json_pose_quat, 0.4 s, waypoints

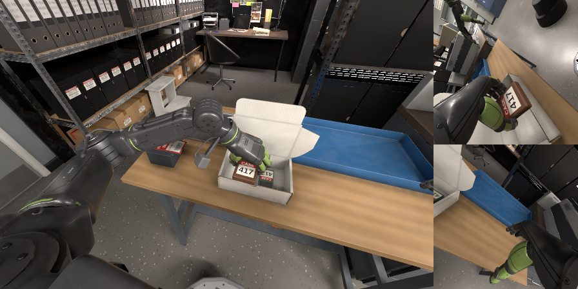R 405 -358 221, 0 0 -100, 100 0 0, 96, tips 15 -12 123, 21 106 124, 4 106 125, -13 107 122, -28 104 102. L 437 51 149, 31 1 -95, 0 100 1, 65, tips 15 -8 124, 21 -87 126, 4 -87 125, -12 -83 122, -28 -85 109. Base. Head 20 43. Camera 98 26 548, 69 25 -68, 34 -94 0
{"right": {"position": [0.405, -0.358, 0.221], "rotation": [0.002, -0.707, -0.707, 0.000], "gripper": 0.096, "thumb": [0.015, -0.012, 0.123], "index": [0.021, 0.106, 0.124], "middle": [0.004, 0.106, 0.125], "ring": [-0.013, 0.107, 0.122], "little": [-0.028, 0.104, 0.102]}, "left": {"position": [0.437, 0.051, 0.149], "rotation": [0.155, 0.001, 0.988, 0.004], "gripper": 0.065, "thumb": [0.015, -0.008, 0.124], "index": [0.021, -0.087, 0.126], "middle": [0.004, -0.087, 0.125], "ring": [-0.012, -0.083, 0.122], "little": [-0.028, -0.085, 0.109]}, "base": [0.000, 0.000, 0.000], "head": [0.351, 0.751]}

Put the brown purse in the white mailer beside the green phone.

{"right": {"position": [0.406, -0.357, 0.222], "rotation": [0.001, -0.707, -0.707, 0.000]}, "left": {"position": [0.437, 0.052, 0.149], "rotation": [0.154, 0.000, 0.988, -0.001], "gripper": 0.051, "thumb": [0.015, -0.024, 0.124], "index": [0.021, -0.080, 0.126], "middle": [0.004, -0.080, 0.124]}, "base": [-0.007, -0.012, 0.058], "head": [0.349, 0.751]}
